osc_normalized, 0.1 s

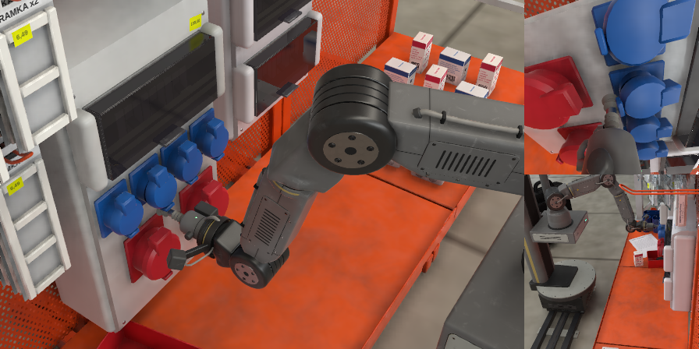R 676 167 374, 100 3 0, 0 0 100, 40. Base. Camera 80 717 1164, 43 -61 -67, -81 -58 0

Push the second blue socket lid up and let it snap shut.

[-0.062, -0.002, 0.040, 0.000, 0.000, 0.000, -1.00, 0.000, 0.000, 0.000]
